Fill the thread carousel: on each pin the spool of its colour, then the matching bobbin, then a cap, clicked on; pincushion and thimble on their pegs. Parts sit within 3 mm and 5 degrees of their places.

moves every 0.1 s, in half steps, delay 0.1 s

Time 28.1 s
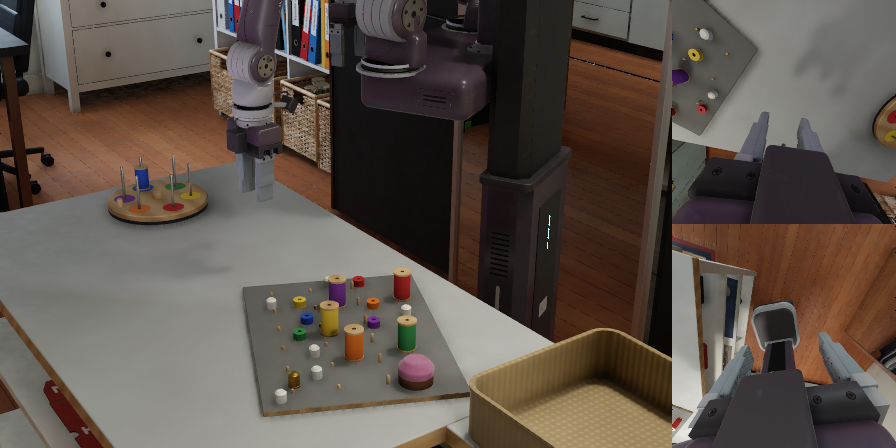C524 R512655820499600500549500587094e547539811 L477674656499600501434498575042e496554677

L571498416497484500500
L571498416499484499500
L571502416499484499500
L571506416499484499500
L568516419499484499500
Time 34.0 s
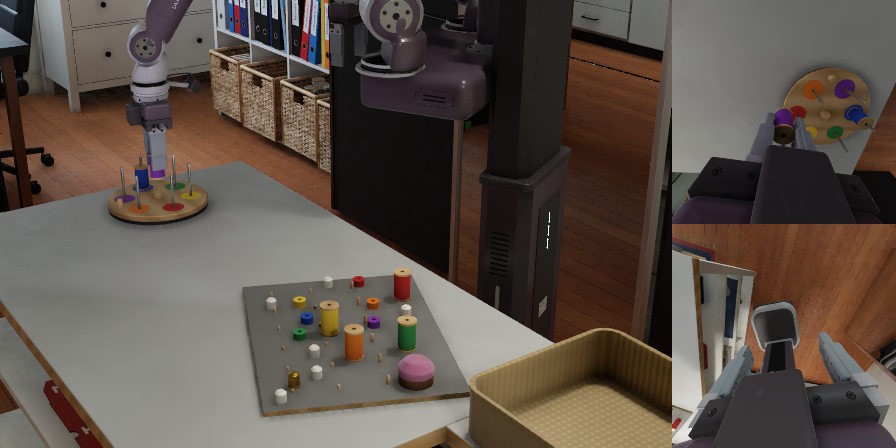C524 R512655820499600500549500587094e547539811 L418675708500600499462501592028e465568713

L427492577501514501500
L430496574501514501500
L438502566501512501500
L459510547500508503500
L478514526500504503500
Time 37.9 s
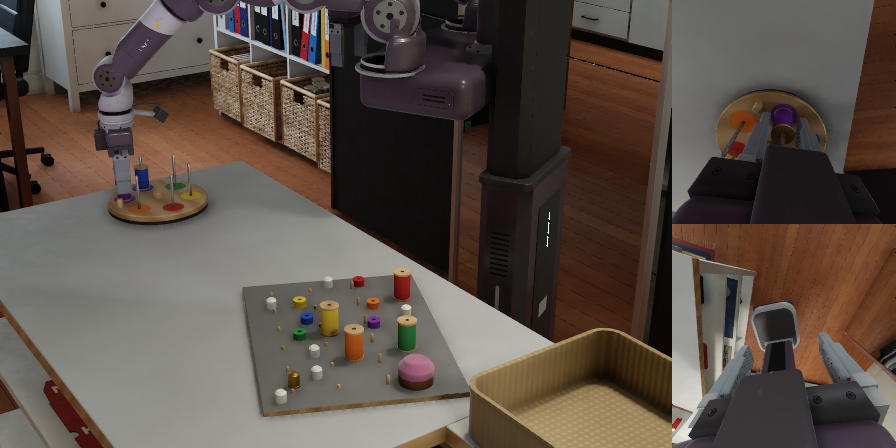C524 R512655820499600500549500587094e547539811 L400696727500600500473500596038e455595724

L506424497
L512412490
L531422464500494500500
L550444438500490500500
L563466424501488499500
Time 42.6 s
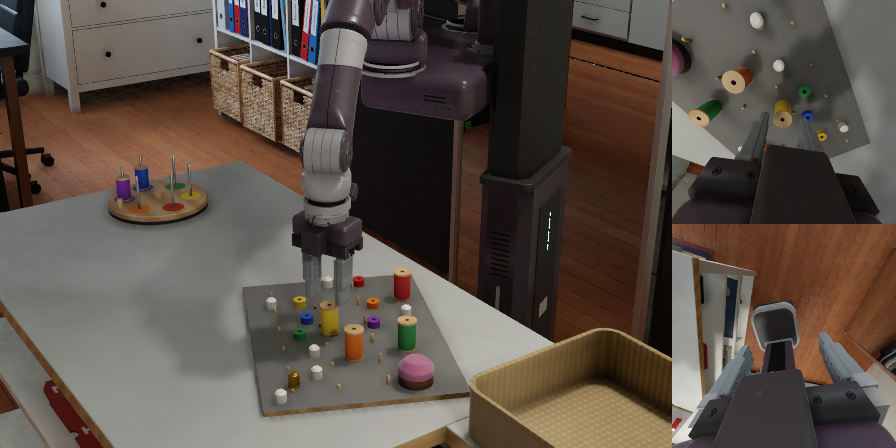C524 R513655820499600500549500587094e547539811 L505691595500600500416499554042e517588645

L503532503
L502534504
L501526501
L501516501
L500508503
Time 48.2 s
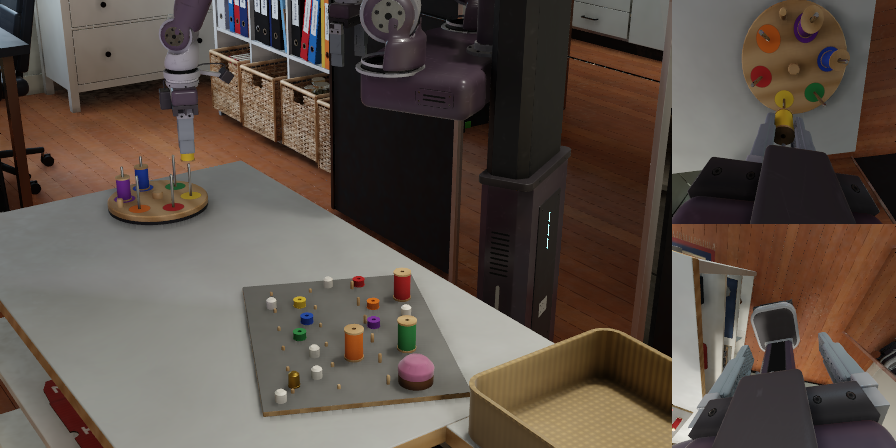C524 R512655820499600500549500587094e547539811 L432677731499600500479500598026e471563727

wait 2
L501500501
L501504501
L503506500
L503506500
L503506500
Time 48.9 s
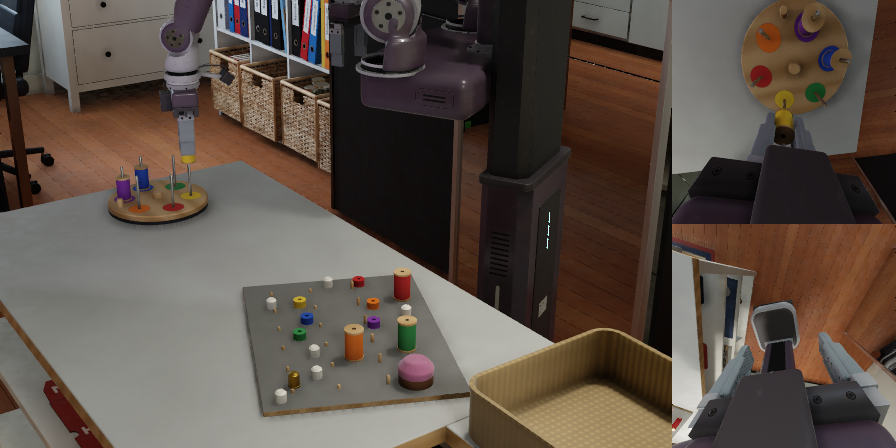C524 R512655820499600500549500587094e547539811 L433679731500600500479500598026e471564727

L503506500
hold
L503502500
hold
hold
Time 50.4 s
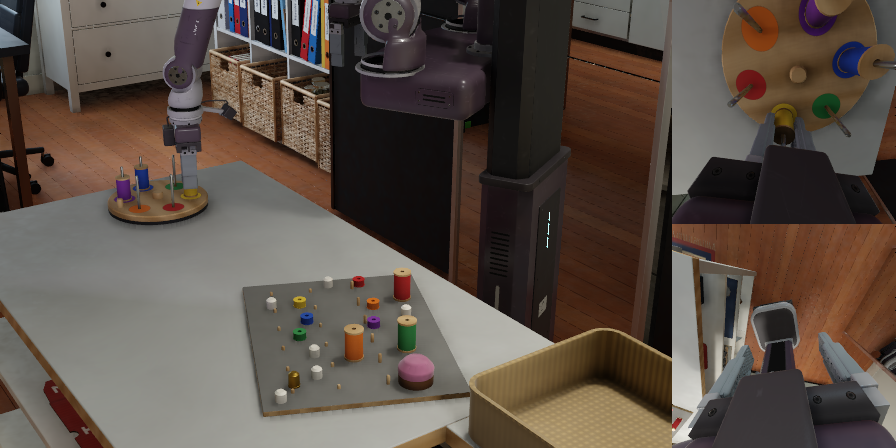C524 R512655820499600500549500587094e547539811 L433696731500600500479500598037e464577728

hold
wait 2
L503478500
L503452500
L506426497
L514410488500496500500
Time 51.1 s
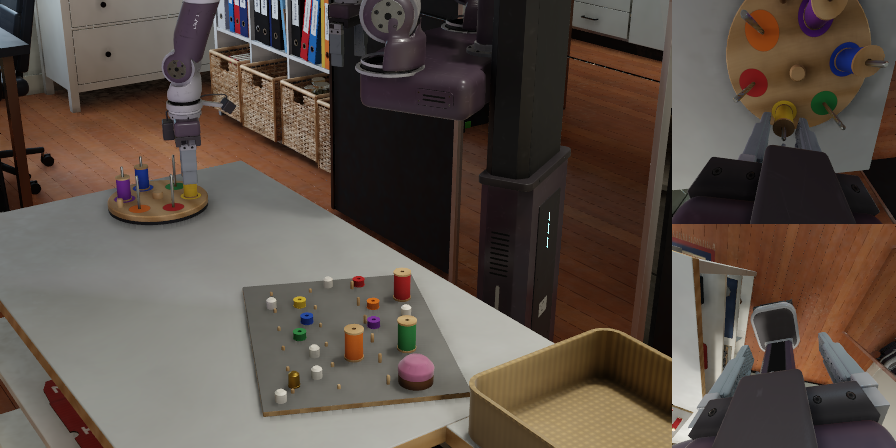C524 R512655820499600500549500587094e547539811 L433687731500600500479500598037e468569727

L536422465500490500500
L556448440500484500500
L568470427501480499500
L575484423501478499505
L577492421499478499500
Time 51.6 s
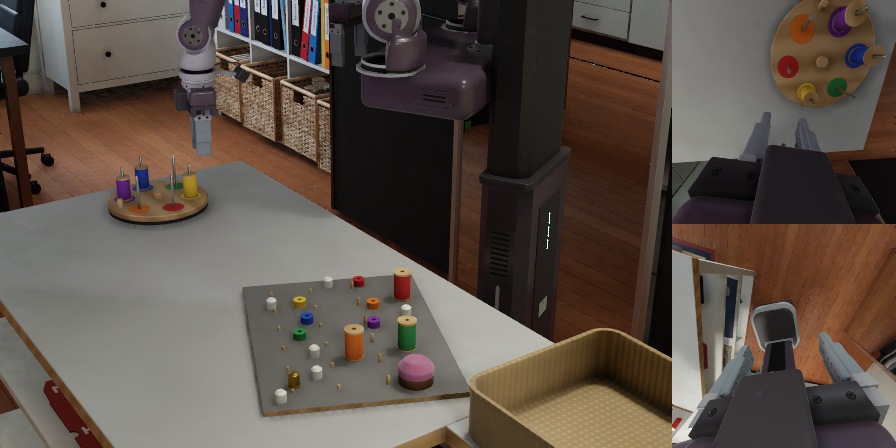C524 R513655820499600500549500587094e547539811 L445674718499600501466499594039e479555717

L577496421499478499500
L578500423499478499500
L578500423499478499500
L580498421499478499500
L580498421499478499500
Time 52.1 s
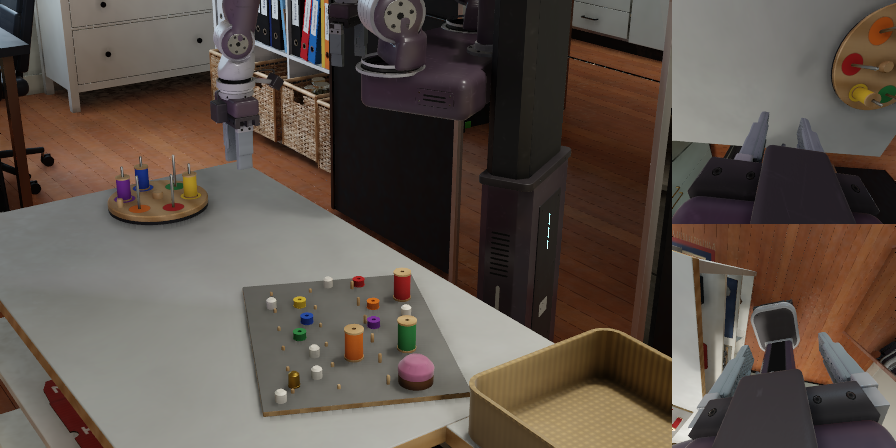C524 R512655820499600500549500587094e547539811 L466674696499600501448499585042e489551702

L578500420499478499500
L580500421499478499500
L578500423497480497500e542498441
L578500423497480497500e545500443
L577500421499478499500e551504446
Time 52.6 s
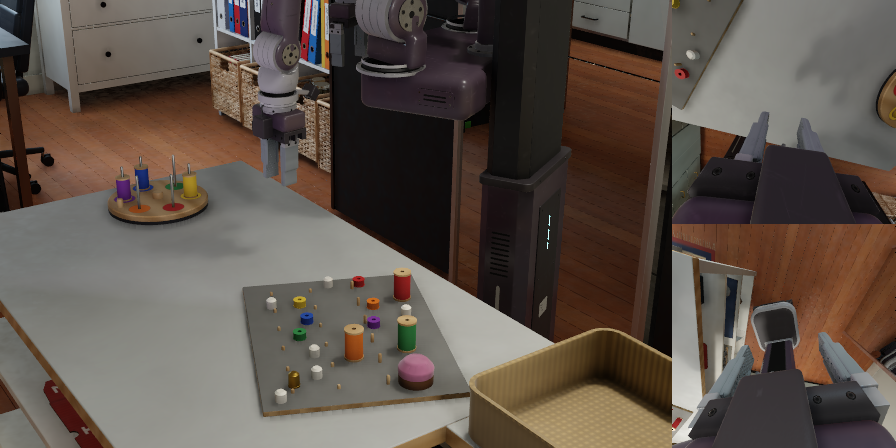C524 R513655820499600500549500587094e546538811 L486674675499600501432499573042e501550686

L578500420499478499500e556506449
L578498423499478499500e555506453
L578498423499478499500e555508456
L578500423499478499500e552510459
L577500421499478499500e553512462
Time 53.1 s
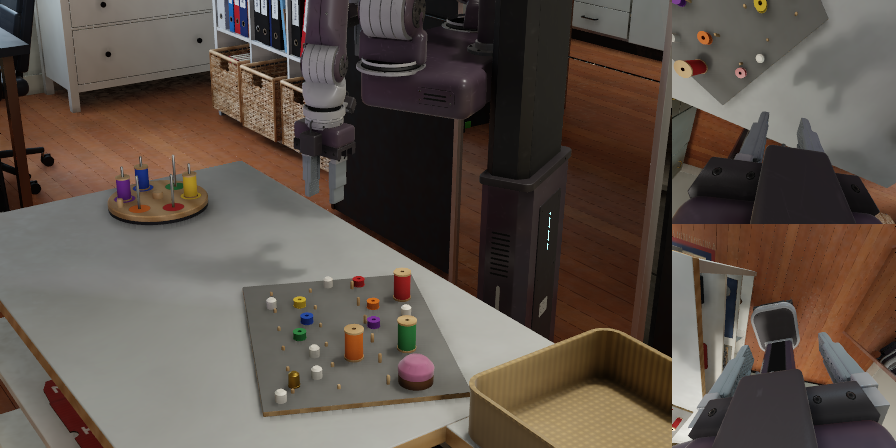C524 R513655820499600500549500587094e547539811 L509674651498600501417498556042e517551673

L578502423499478499500e551516463
L578506423497480497500e548520463
L575516425498480496500e544530459
L571528427500480497500e541542453
L559546440499482499500e535552451
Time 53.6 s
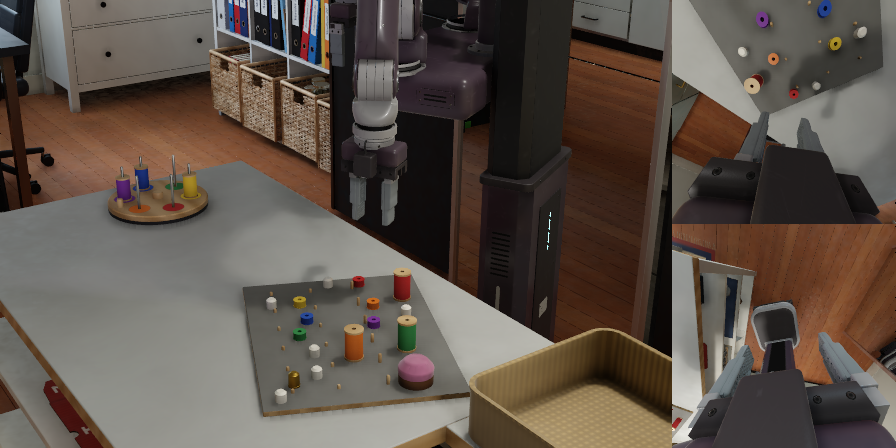C524 R513655820499600500549500587094e547539811 L527676632499600501409499540042e531559662

L544560456499486499500
L525552477
L510538493
L503520500
hold
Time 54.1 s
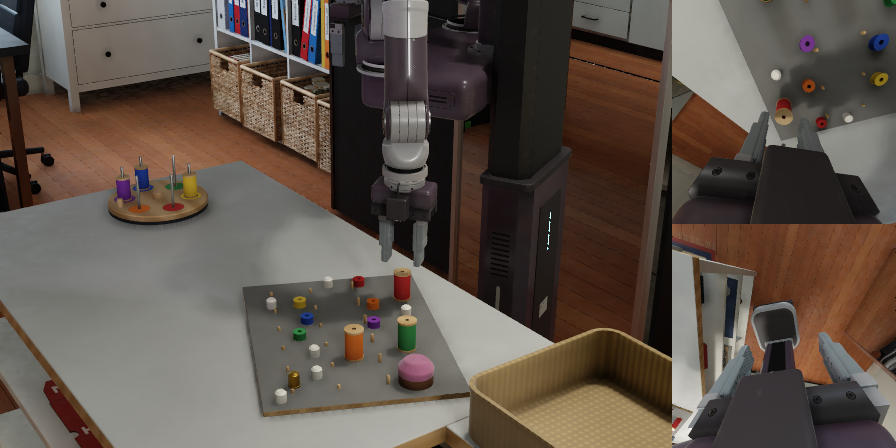C524 R513655820499600500549500587094e547539811 L535689623499600501406499533042e534570654

hold
hold
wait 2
L500498503
L499498504
hold
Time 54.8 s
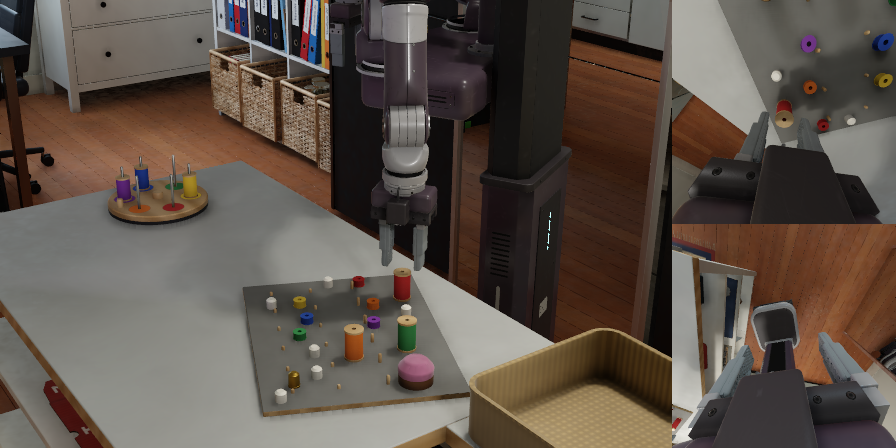C524 R513655820499600500549500587094e547539811 L535689623500600501406499533042e534570654

hold
hold
L500512503
L500526503499498499500
L500532503
L500534503
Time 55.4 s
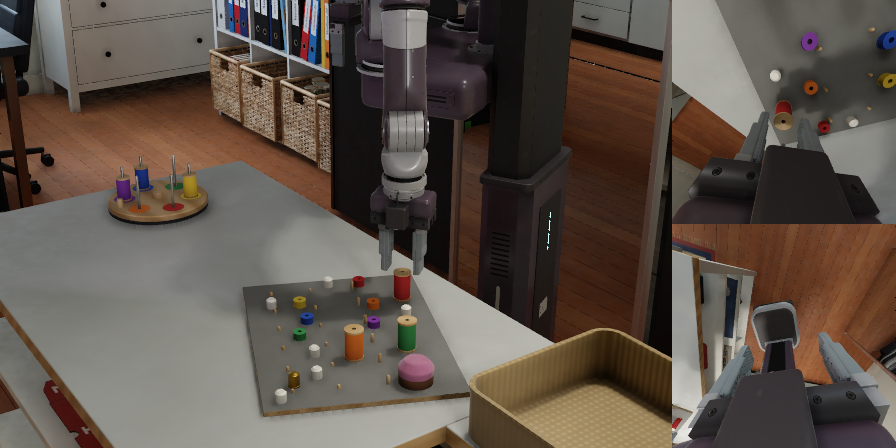C524 R513655820499600500549500587094e547539811 L535693624500600500405500532042e534574652

L500528503
L500516503
L501506501
hold
hold
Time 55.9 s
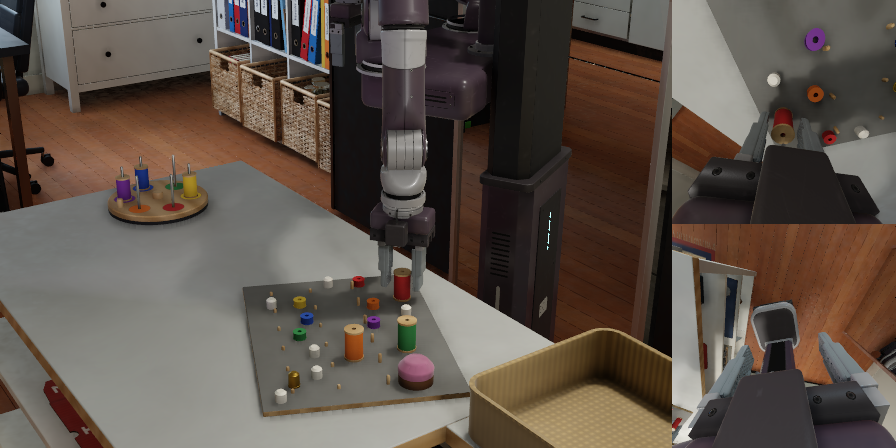C524 R513655820499600500549500587094e547539811 L535699624500600500405500532042e534578650

L500498503499500501460
L500498503499500501460
L500498503500500500463
hold
hold
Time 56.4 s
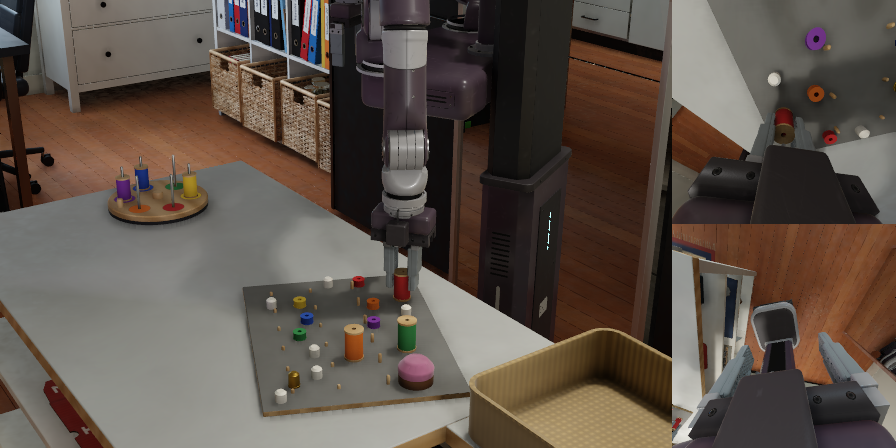C524 R513655820499600500549500587094e547539811 L535699624500600500405500532026e534578650

hold
L495480506500502500500
L483462515500504500500
L461458535500510500500
L438464554500514500500
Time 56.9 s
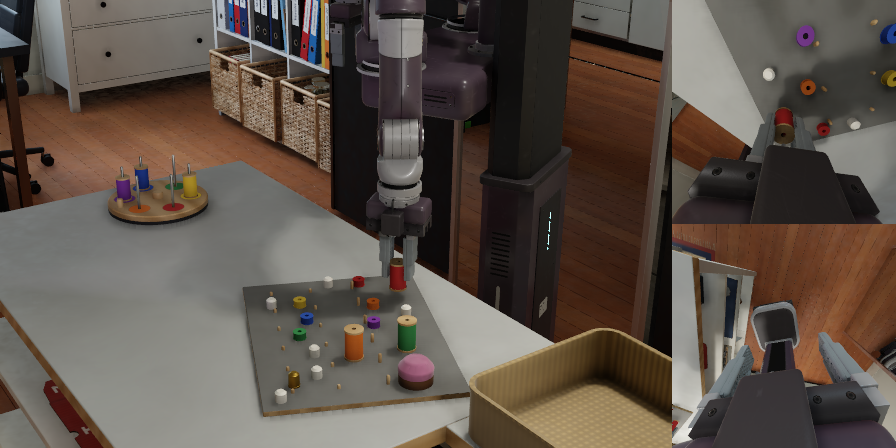C524 R513655820499600500549500587094e547539811 L530693628500600500407500536026e531571654

L424470566500516500500
L420478570501518501500
L420484570501520501500
L420486570501520501500
L420488570501518501500
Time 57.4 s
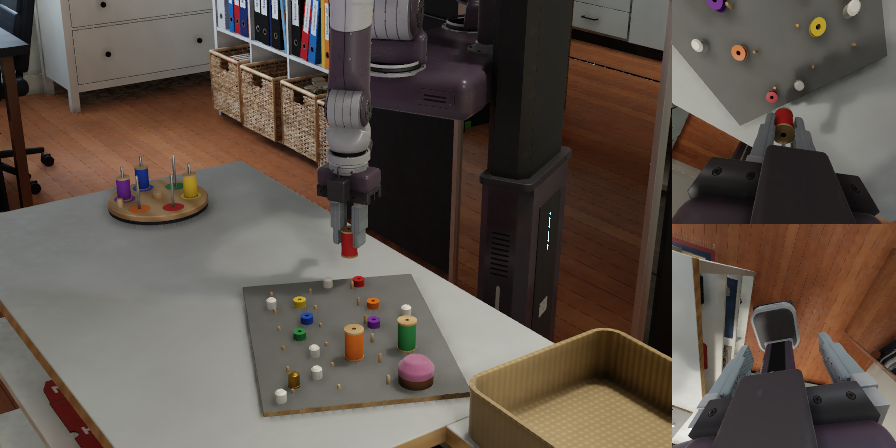C524 R513655820499600500549500587094e547539811 L509687646500600499414501552026e514563663

L419488572501518501500
L417486571501518501500
L419486569501520501500
L419488569501520501500
L420488570501518501500
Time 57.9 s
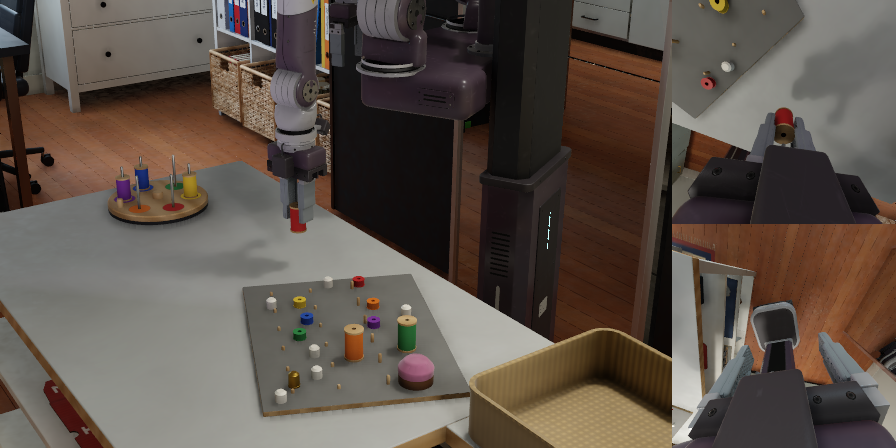C524 R513655820499600500549500587094e547539811 L487684665500600499425500566026e496560677

L420486570501518501500
L419486569501518501500
L419488569501520501500
L420488570501520501500
L417486571501518501500
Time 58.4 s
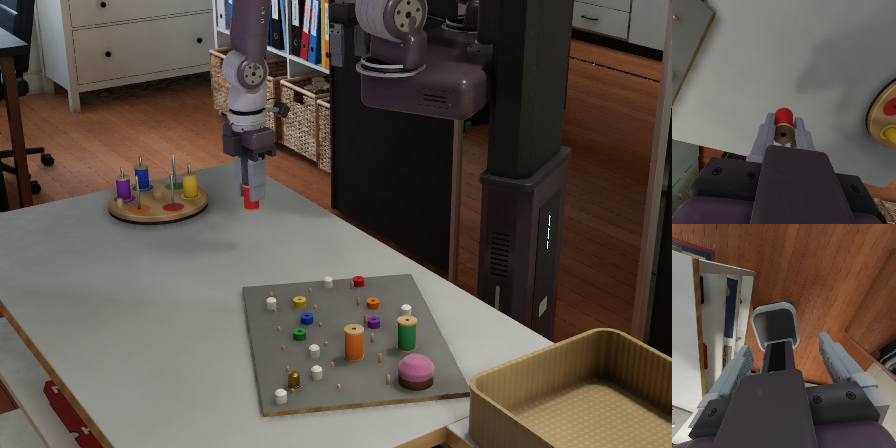C524 R512655820499600500549500587094e547539811 L464681683500600499438501578026e483558694

L419486572501518501500
L420488570501520501500
L420488570501520501500
L420488570501518501500
L420488570501518501500
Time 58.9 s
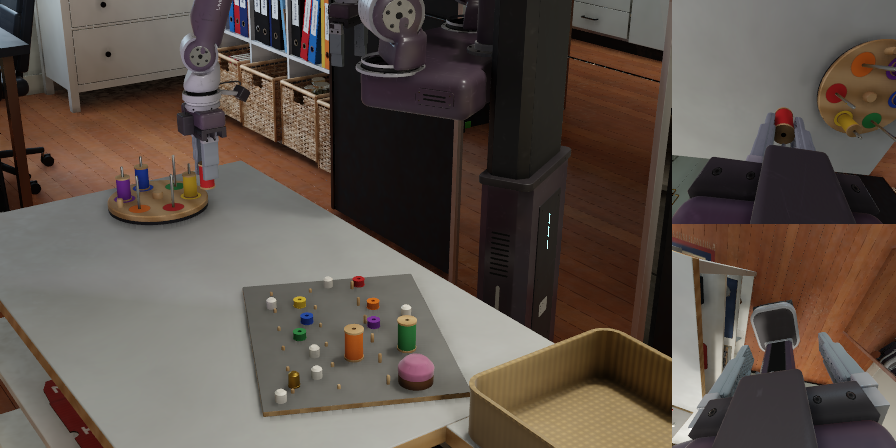C524 R512655820499600500549500587094e547539811 L442678702500600499452501588026e474560709

L424488566501518501500
L432490557501516501500
L452496543501512501500
L473502526501506501500
L488500510
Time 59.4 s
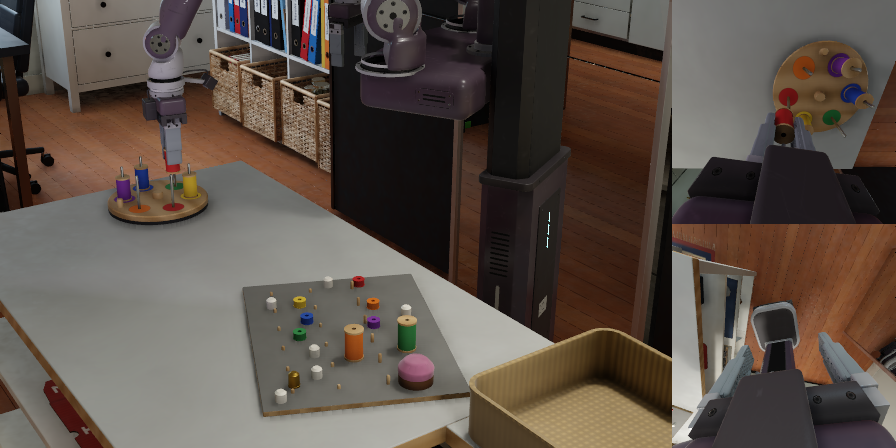C524 R512655820499600500549500587094e547539811 L427677716500600500463501593026e469565717

L497498503501502501500
hold
hold
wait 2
L504498498
hold
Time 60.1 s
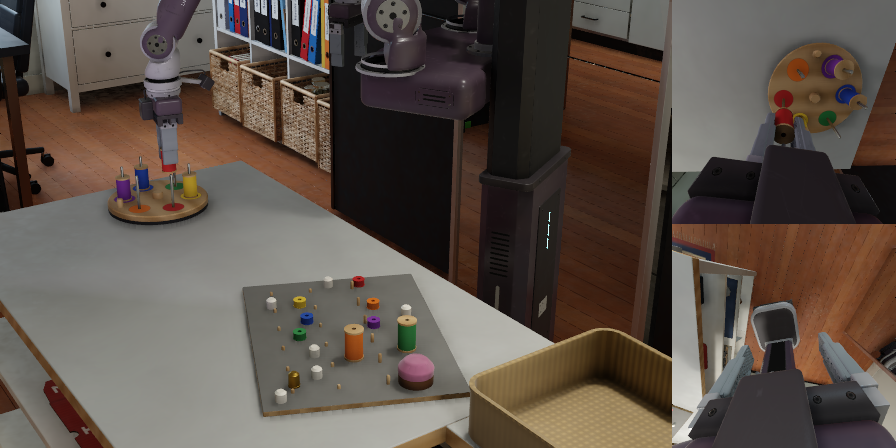C524 R512655820499600500549500587094e547539811 L426677716500600500464500593026e468565717

hold
hold
L506500503
L507504501
L504506501
L503506500
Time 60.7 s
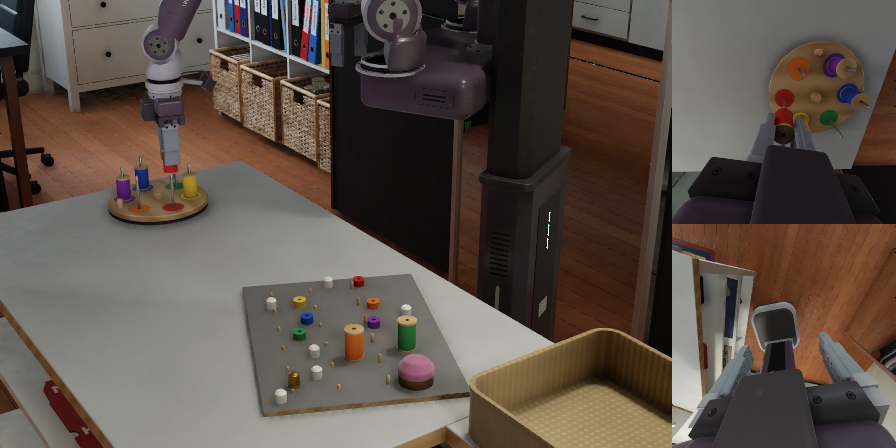C524 R512655820499600500549500587094e547539811 L427678716500600500464500593026e468566717

L501506501
L501506501
hold
hold
hold
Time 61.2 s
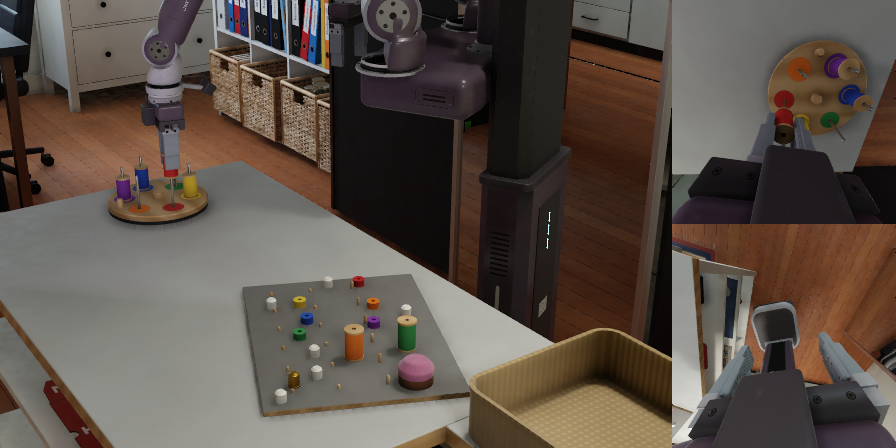C524 R512655820499600500549500587094e547539811 L426680716500600500464500593026e468567717

L504514498
L504534498
L504550501
L504558501
L503552500
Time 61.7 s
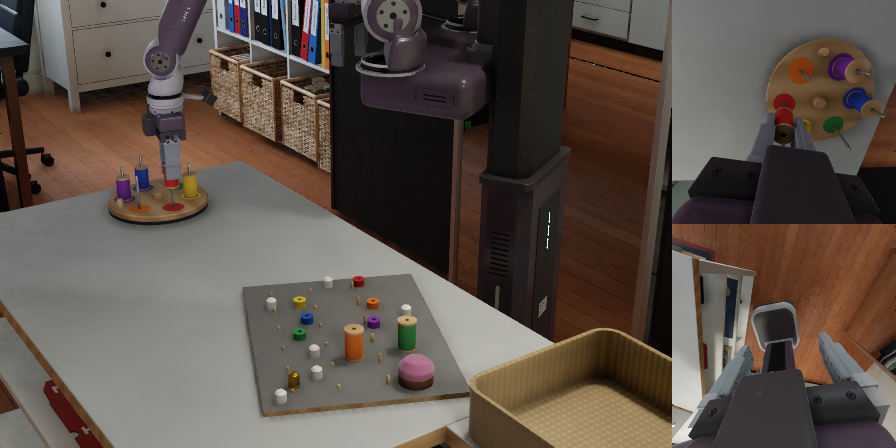C524 R512655820499600500549500587094e547539811 L426690716500600500464500593026e464574717

L503536500
L503520500
L503506500500500500511
L503500500
hold
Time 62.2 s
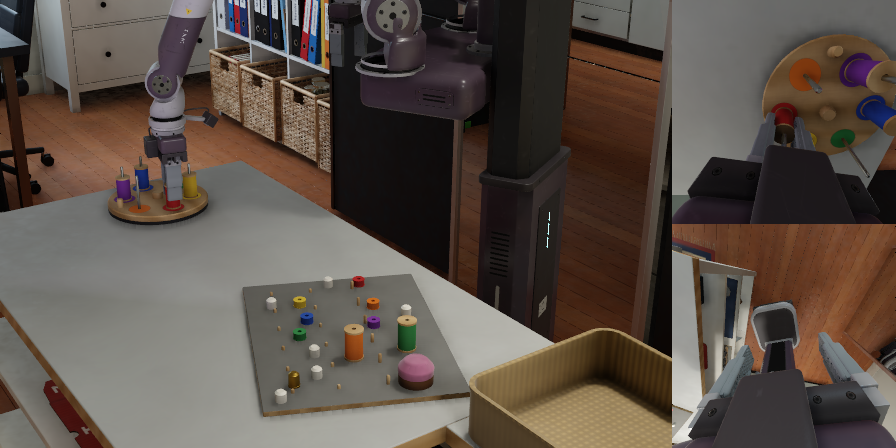C524 R512655820499600500549500587094e547539811 L426696716500600500464500593037e462579717

L503498500
hold
hold
L503476500
L504452498
L507434487499498501500
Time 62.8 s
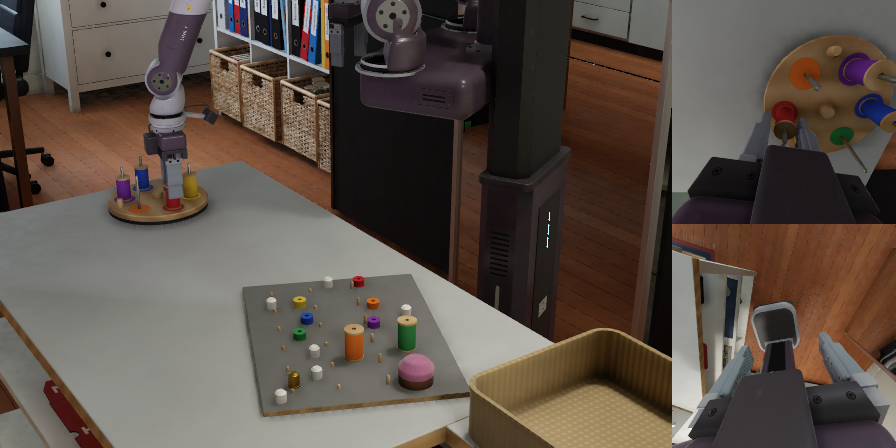C524 R512655820499600500549500587094e547539811 L427691716500600500464500593037e464575717

L513428468500494500503
L526450437500488500500
L537480411499482499500
L541496401499480499500
L542498400500482500500
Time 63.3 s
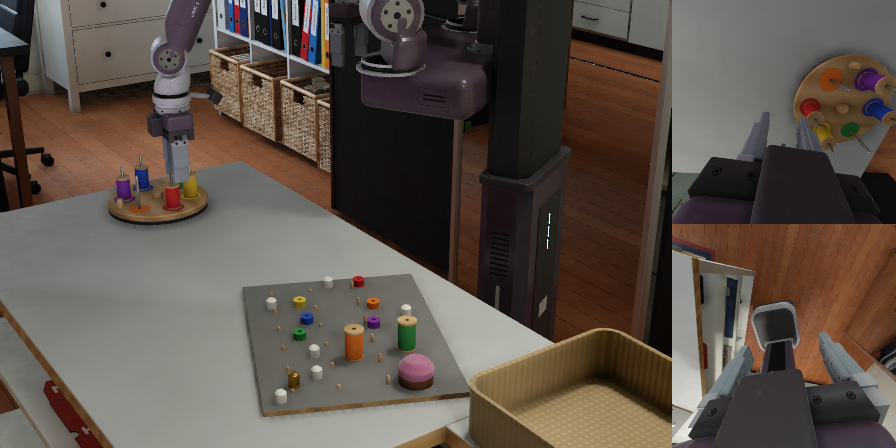C524 R512655820499600500549500587094e547539811 L434681697499600500453500588040e471565706

L545498400500480500500
L546498401499480499500
L548500402499480499500
L549500404499480499500
L554498402497480500500
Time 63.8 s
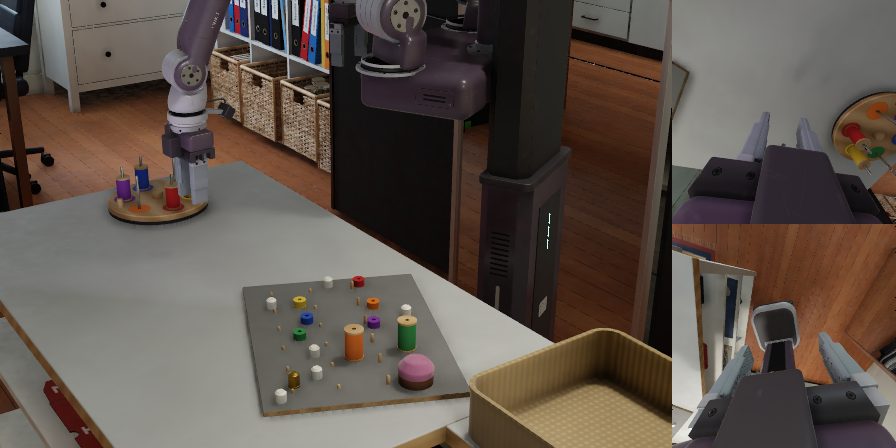C524 R512655820499600500549500587094e547539811 L446681671500600501438499578040e478565688

L554498402499480501500
L554498405500482500500
L557500408499482499500
L558500409497482500500
L558498409497482500500
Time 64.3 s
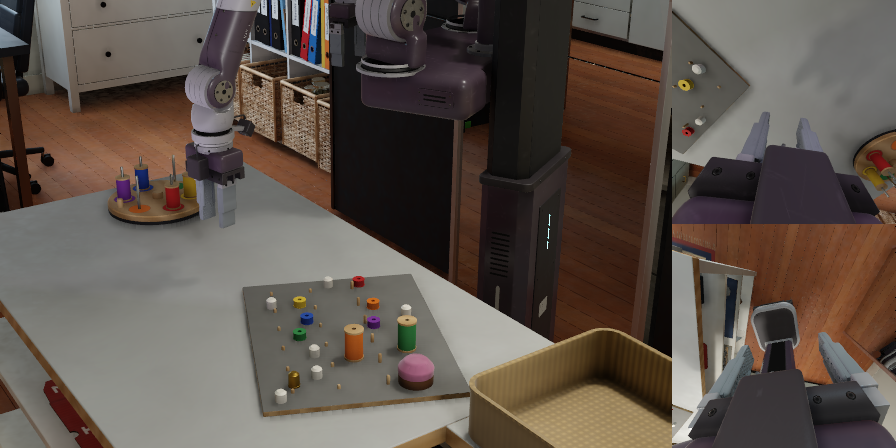C524 R512655820499600500549500587094e547539811 L460681644499600501425499566040e488567673

L559498408496482502500
L564500409496484502500
L565500410494486500500
L565498410493486502500
L567498414493486502500
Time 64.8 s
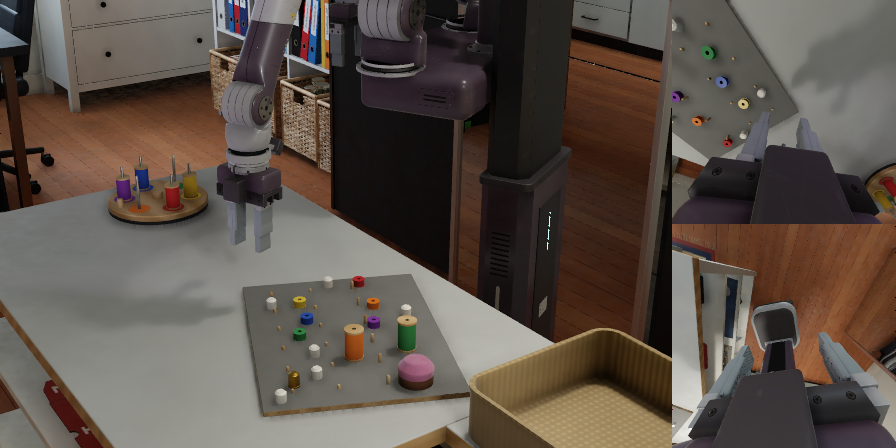C524 R513655820499600500549500587094e547539811 L477681620497600497416499554040e500571660

L569500414493486502500
L569498414493488502500
L574498416494490503500
L575500417493490502500
L575500420493490502500
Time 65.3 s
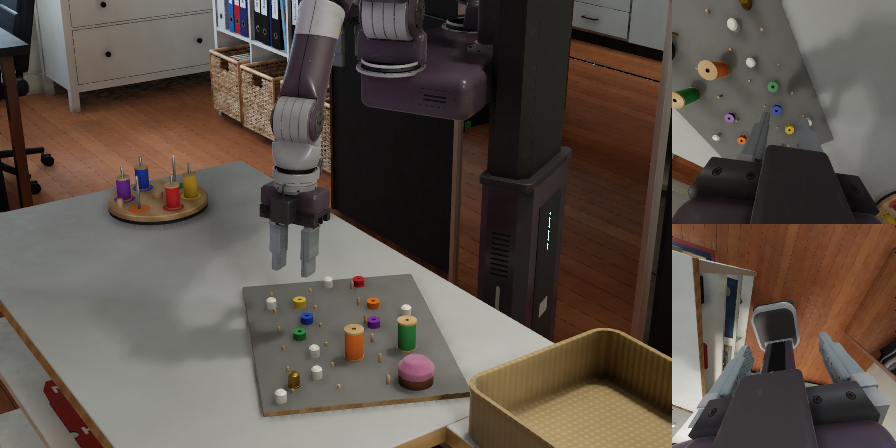C524 R513655820499600500549500587094e547539811 L496681596495600492411499545040e513578650

L574500421493490502500
L574502424493492502500
L566514436494494500500
L554526449494494500500
L530532471
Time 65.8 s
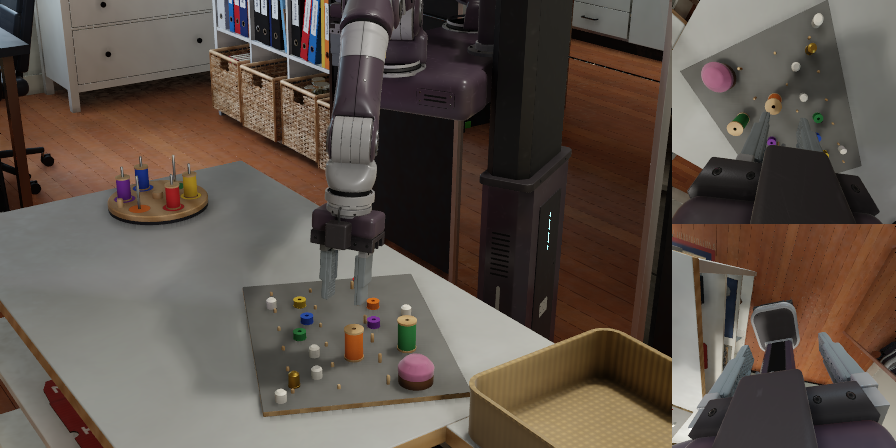C524 R513655820499600500549500587094e547539811 L514684577494599488408499538040e524591643

L510530493
L501518501
hold
hold
hold
hold
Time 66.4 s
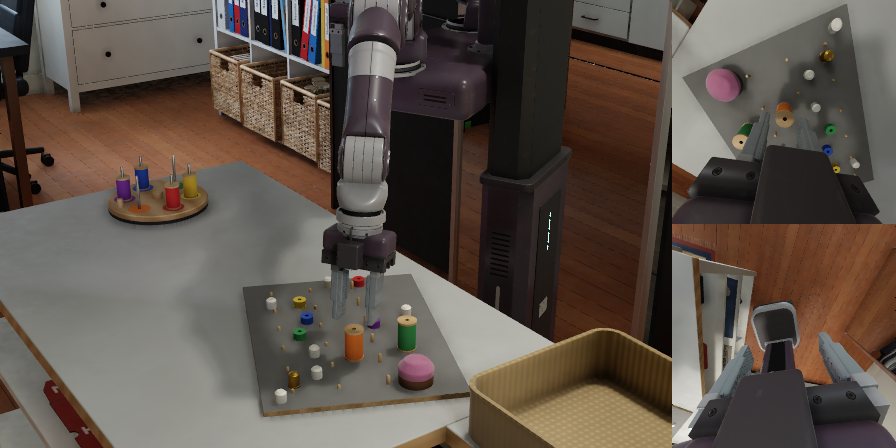C524 R513655820499600500549500587094e547539811 L516688576495599487408500538040e525595642

L499498501
L497498503
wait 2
L500498503
hold
L500500503
L499512501
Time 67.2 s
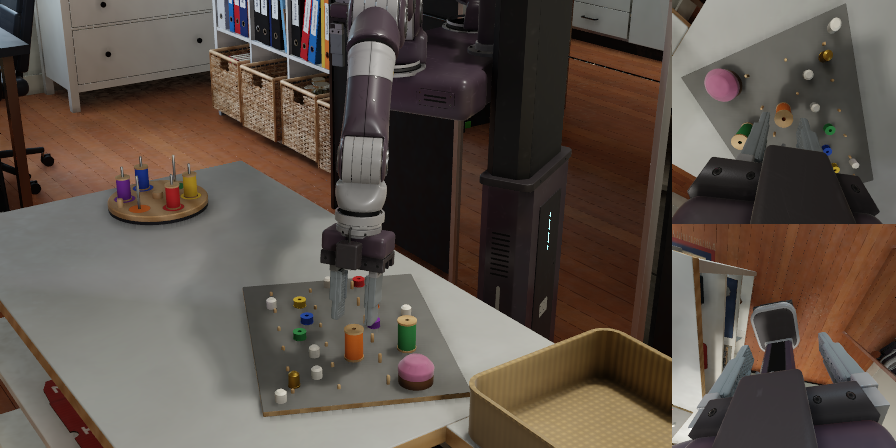C524 R513655820499600500549500587094e547539811 L515688576495599487408500538040e524595642

L499524501
L501534501
L501534501500500500500
L500528503
L500516503
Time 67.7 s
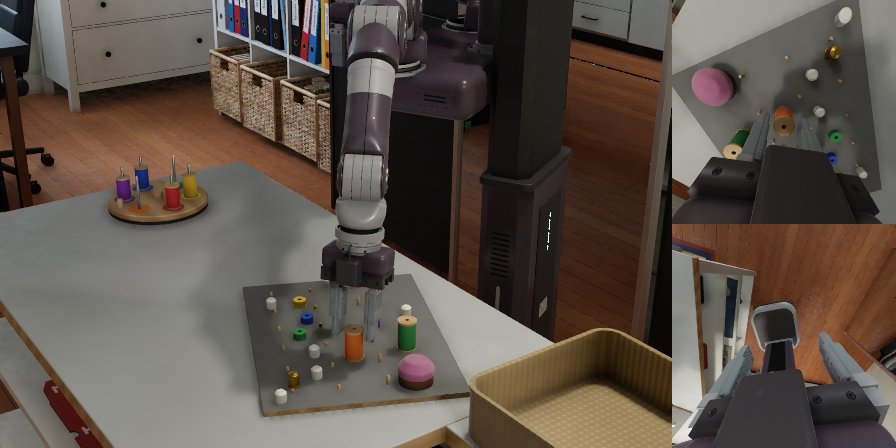C524 R513655820499600500549500587094e547539811 L515697576495599488408500538040e524603641

L500506503
hold
hold
L501498501500500500460
hold
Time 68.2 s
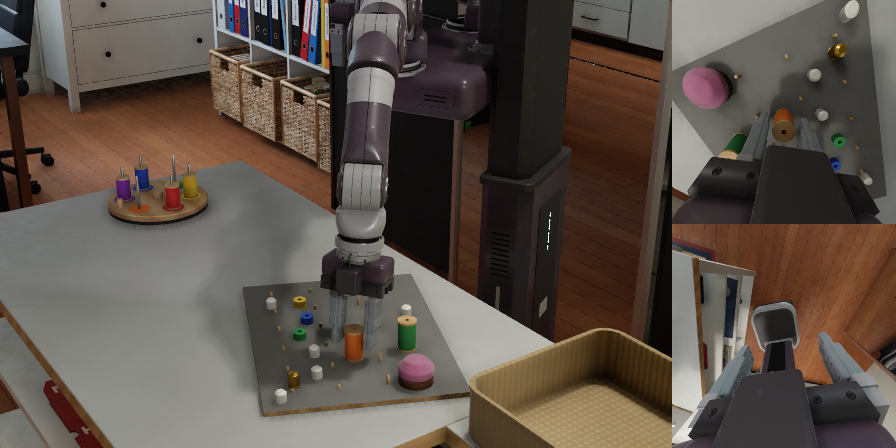C524 R513655820499600500549500587094e547539811 L515698576495599487408500538039e524604641

hold
hold
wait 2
L499476501
L499450501
L500420503
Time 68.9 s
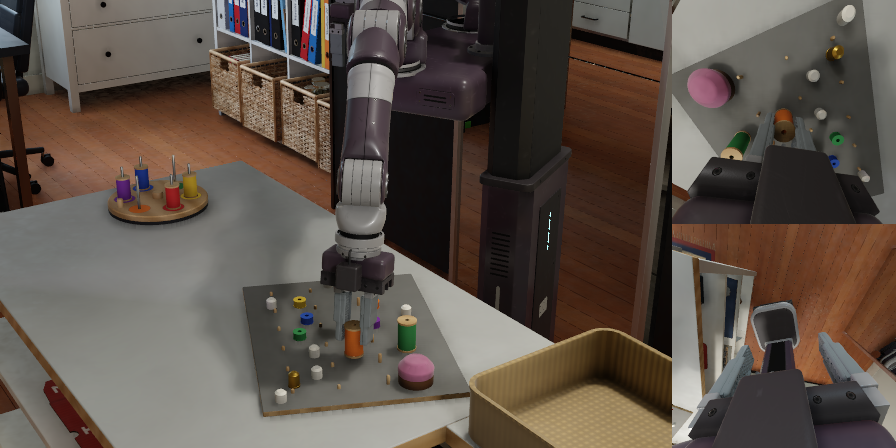C524 R513655820499600500549500587094e547539811 L515693576495599487407500538027e524599642

L499402504
L482406516500504500500
L460426531500508500500
L435456546503510500500
L416484561503512500500
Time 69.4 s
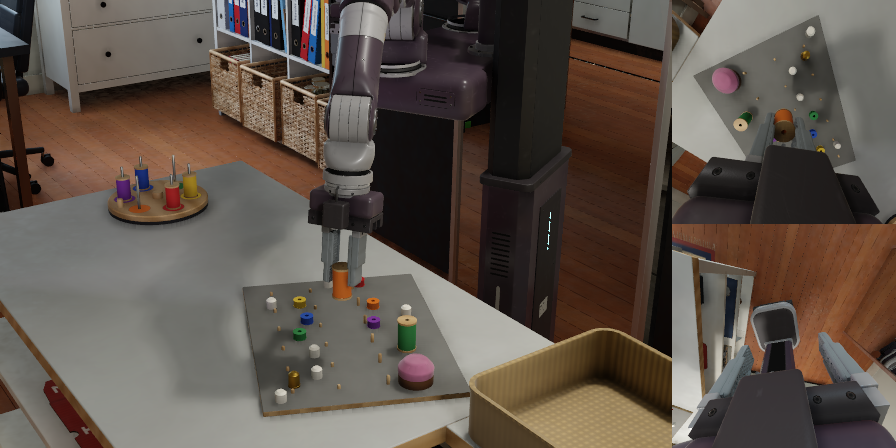C524 R513655820499600500549500587094e547539811 L507673582494599487409500542027e520580647

L407496567500514500500
L407498569500516500500
L410498572501516501500
L416498572501516501500
L419498575501518501500
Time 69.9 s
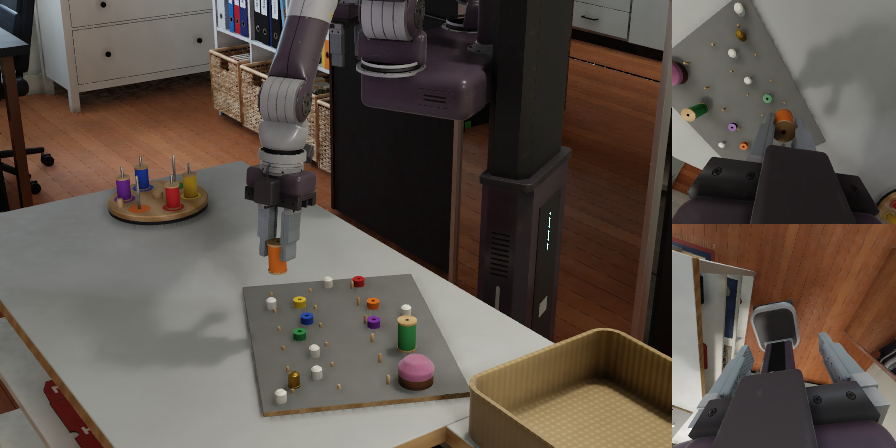C524 R513655820499600500549500587094e547539811 L482673600493599488416501555027e507571656

L418498579501518501500
L420498579501518501500
L422498580501518501500
L425498583500518503500
L428498586501518501500
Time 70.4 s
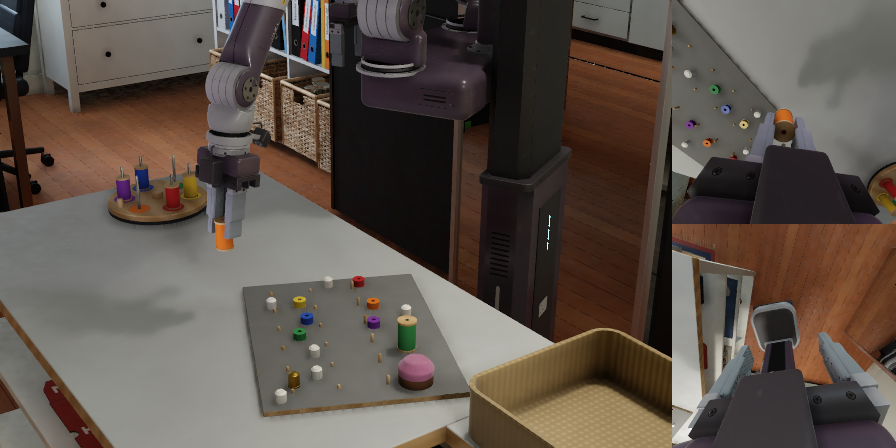C524 R513655820499600500549500587094e547539811 L460673622490599489427500568027e494566667

L432498587501518501500
L432498587501520501500
L435498590501520501500
L438498593500520500500
L441498595500522500500
